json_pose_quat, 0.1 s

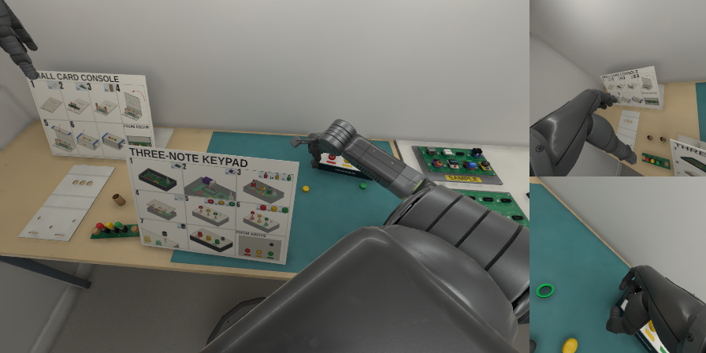R 386 -480 64, 0 -1 -100, 85 -53 1, 22, tips 16 21 106, 17 72 108, 6 44 74, -10 40 66, -22 40 59. L 602 59 467, 0 0 -100, -100 0 0, 96, tips 15 12 123, 21 -106 124, 4 -106 125, -13 -107 122, -28 -104 102. Base. Head -35 52. Camera 55 -46 642, 50 -35 -79, -57 -82 0
{"right": {"position": [0.386, -0.480, 0.064], "rotation": [0.005, 0.875, 0.484, -0.001], "gripper": 0.022, "thumb": [0.016, 0.021, 0.106], "index": [0.017, 0.072, 0.108], "middle": [0.006, 0.044, 0.074], "ring": [-0.010, 0.040, 0.066], "little": [-0.022, 0.040, 0.059]}, "left": {"position": [0.602, 0.059, 0.467], "rotation": [0.002, -0.707, 0.707, 0.000], "gripper": 0.096, "thumb": [0.015, 0.012, 0.123], "index": [0.021, -0.106, 0.124], "middle": [0.004, -0.106, 0.125], "ring": [-0.013, -0.107, 0.122], "little": [-0.028, -0.104, 0.102]}, "base": [0.000, 0.000, 0.000], "head": [-0.612, 0.912]}

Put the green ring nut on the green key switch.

{"right": {"position": [0.390, -0.469, 0.063], "rotation": [0.004, 0.833, 0.553, -0.001], "thumb": [0.016, 0.022, 0.106], "index": [0.016, 0.072, 0.108], "little": [-0.021, 0.040, 0.059]}}
